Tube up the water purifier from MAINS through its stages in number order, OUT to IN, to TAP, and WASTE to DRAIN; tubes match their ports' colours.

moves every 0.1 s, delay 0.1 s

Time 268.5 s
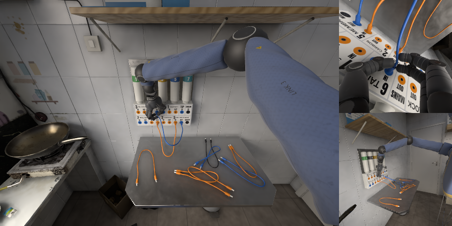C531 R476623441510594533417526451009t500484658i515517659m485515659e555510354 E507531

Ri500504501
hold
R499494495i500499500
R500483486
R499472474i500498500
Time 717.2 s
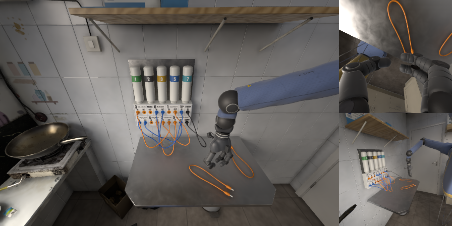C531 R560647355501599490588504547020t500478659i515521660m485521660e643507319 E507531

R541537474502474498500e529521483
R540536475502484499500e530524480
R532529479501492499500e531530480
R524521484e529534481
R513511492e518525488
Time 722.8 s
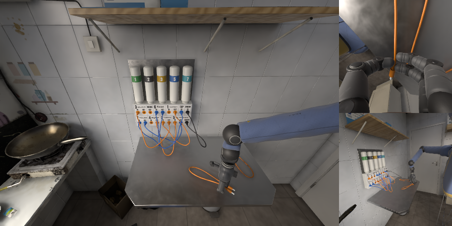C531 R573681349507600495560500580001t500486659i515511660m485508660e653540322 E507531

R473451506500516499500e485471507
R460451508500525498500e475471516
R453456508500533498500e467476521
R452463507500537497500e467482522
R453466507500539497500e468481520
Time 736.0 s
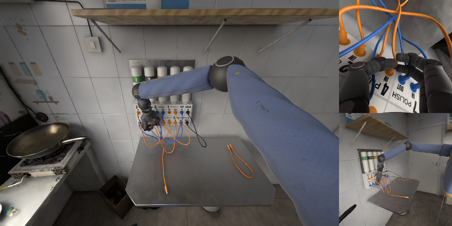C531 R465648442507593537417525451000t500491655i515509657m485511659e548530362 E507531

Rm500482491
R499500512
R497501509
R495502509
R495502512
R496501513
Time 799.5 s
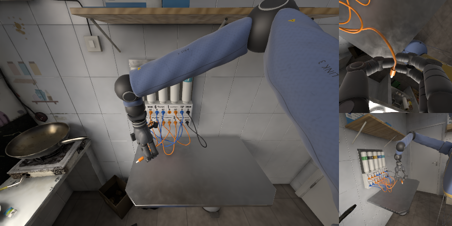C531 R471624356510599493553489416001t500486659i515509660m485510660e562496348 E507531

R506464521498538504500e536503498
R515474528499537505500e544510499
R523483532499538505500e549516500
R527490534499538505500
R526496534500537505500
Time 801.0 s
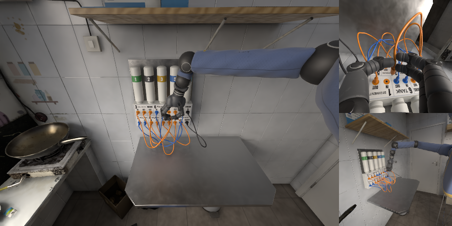C531 R499612417475596514404478484001t500486659i515510661m485510660e612518345 E507531

R492516534e480514513
R493513522e485510509
R495508512
R496504507
hold
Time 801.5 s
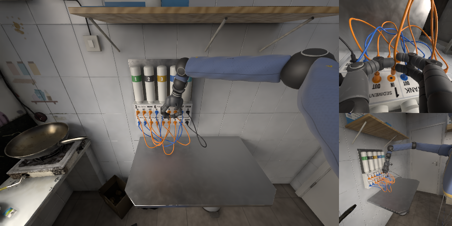C531 R498620431476596516403478489001t500486659i515510661m485510660e603524350 E507531

hold
hold
R498499499500500500500
hold
hold
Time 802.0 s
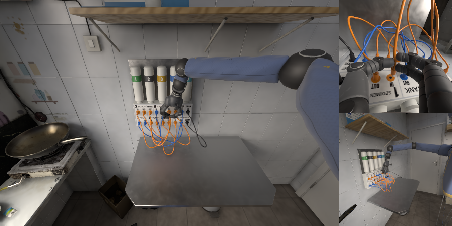C531 R497620432476596516403478489001t500486659i515510661m485510660e603524350 E507531

hold
hold
Rt500505497i500496498
R499499499t500504498
R499500500501501500500
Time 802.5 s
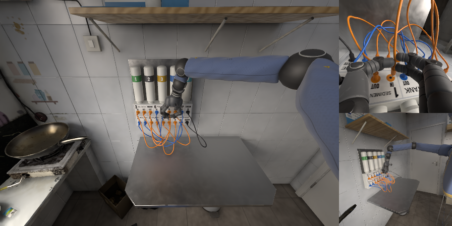C531 R497620432476596516403478489001t500486659i515510661m485510660e603524350 E507531

R499501502503503500500
R499503504505504501500
R499503505506505501500
R499502503505504501500
R498500502
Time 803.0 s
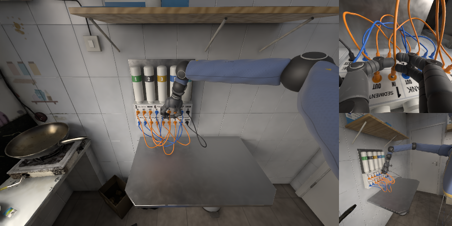C531 R497622434477594524403477493001t500486659i515509661m485509660e605526350 E507531

R499499500502501500500
hold
hold
hold
hold
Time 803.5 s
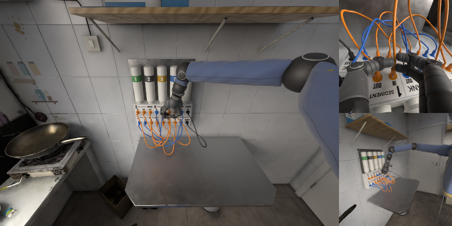C531 R497622435477593527403477494001t500486659i515509661m485509660e606527350 E507531

hold
hold
hold
hold
R498500500
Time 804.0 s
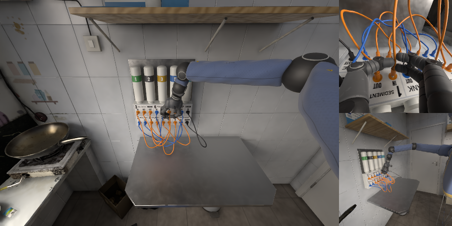C531 R497622435477593527403477494001t500486659i515509661m485509660e606527350 E507531

R498501500
R498501501
R498501502
R498501502
R499500503
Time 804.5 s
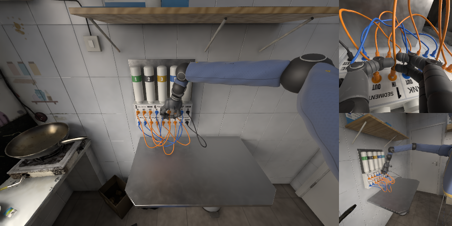C531 R497623435477593527403477494001t500486659i515510661m485509660e605527351 E507531

R499500504
R499500505
R500499506
hold
R500497507
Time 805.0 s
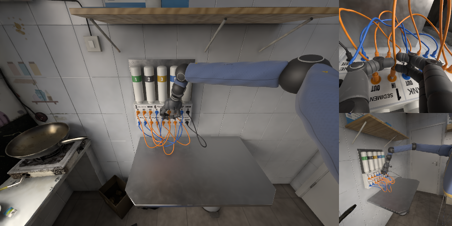C531 R497624436477593527403477494000t500486659i515510661m485509660e605528351 E507531

hold
hold
Rt500504498
hold
R501496507
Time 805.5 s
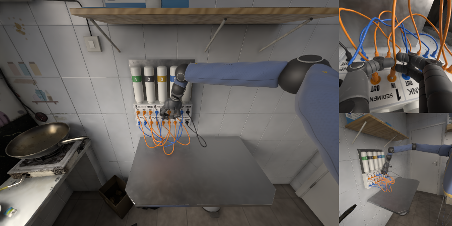C531 R496624436477593527403477494000t500487659i515510661m485509660e604528352 E507531

hold
R501496506
R501496504
R501496502
R501496499
R501496497
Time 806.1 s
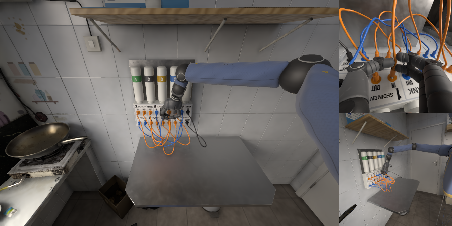C531 R497624436477593527403477494000t500487659i515510661m485509660e605528351 E507531

R501495496
hold
hold
Rt500503498i500497498m500498499
hold
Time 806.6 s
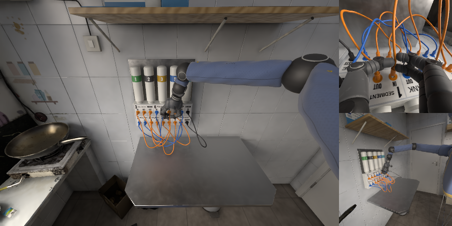C531 R497623434477593527403477494000t500487659i515510661m485509660e606527350 E507531

hold
hold
R497499500
R496500501
hold
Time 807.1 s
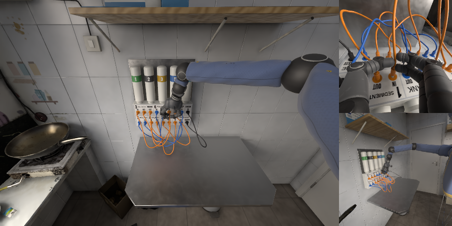C531 R497623435477593527403477494001t500486659i515510661m485509660e606527350 E507531

hold
hold
hold
hold
hold
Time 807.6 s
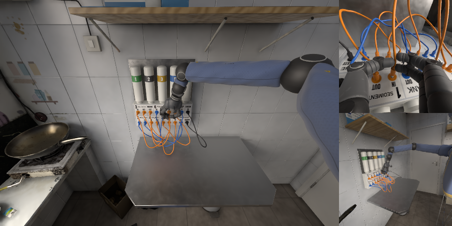C531 R497623435477593527403477494001t500486659i515510661m485509660e605528350 E507531

hold
R499500500
R499500501
R498500501
R498499501
R498500502
R499500503
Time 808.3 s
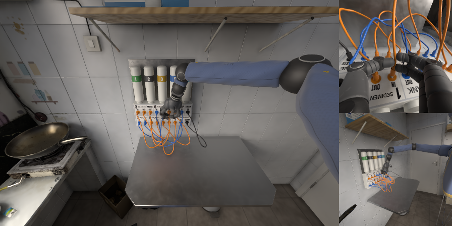C531 R496624436477593527403477494001t500486659i515510661m485509660e605528351 E507531

R500499503
R500498503t500504498m500498499
R501497503i500496498m500497499
R501496504
hold
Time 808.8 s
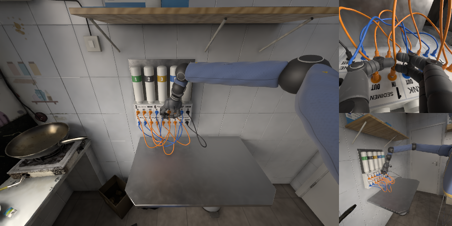C531 R497624437477593527403477494000t500487659i515510660m485509660e605528351 E507531

hold
Rt500505498
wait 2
R499498500
R499499498
R498500495
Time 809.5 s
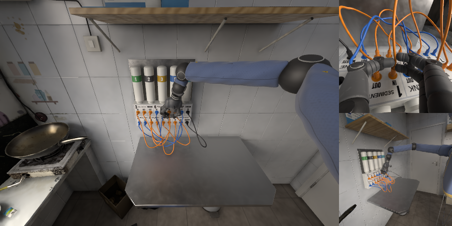C531 R497623437477593527403477494000t500487659i515510661m485509660e604528351 E507531

R498500493e502499499
R498498492t500503498m500497499
R499495492t500504498
hold
Rt500503498i500497498m500498499
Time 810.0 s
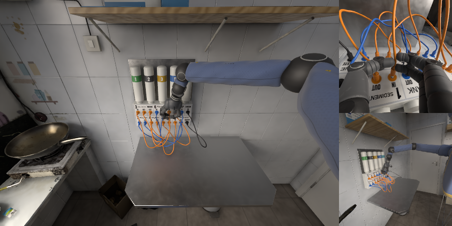C531 R497623434477593527403477494000t500487659i515510661m485509660e606527350 E507531

hold
hold
hold
hold
hold
hold
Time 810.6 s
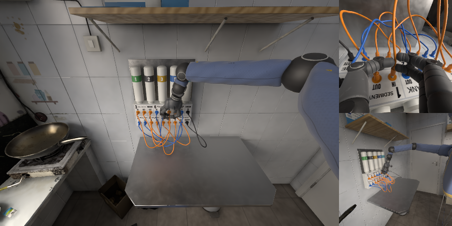C531 R497623434477593527403477494001t500487659i515510661m485509660e606527350 E507531

hold
R498499501
R498500502
hold
hold
hold
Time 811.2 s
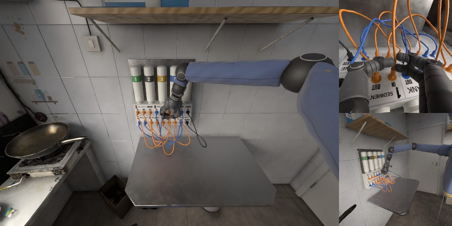C531 R497623435477593527403477494001t500487659i515510661m485509660e605527350 E507531

hold
Rt500504498i500496498m500497499
hold
hold
Rt500505497m500497498
hold
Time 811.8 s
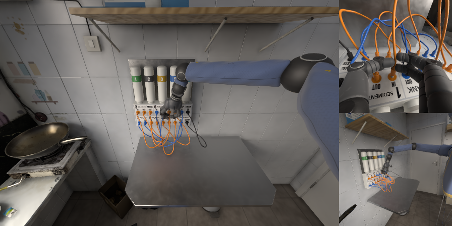C531 R497623435477593527403477494000t500487659i515510661m485509660e605527350 E507531

hold
R499500501
R498501502
hold
hold
